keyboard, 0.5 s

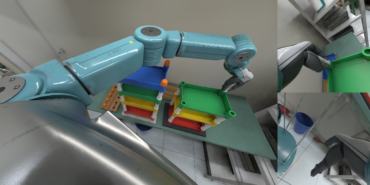R 233 860 -139, 6 100 1, 27 -2 96, 96, tips 15 -12 123, 21 106 124, 4 106 125. L 427 343 282, 5 100 1, -99 5 -12, 10, tips 14 -32 124, 20 -57 126, 4 -57 124. Base. Head 38 53. Camera 1460, 0 80 60, 100 0 0

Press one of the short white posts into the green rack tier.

L> a3 f15 s1 x10 thumb 1 -1 0 middle 0 -2 1
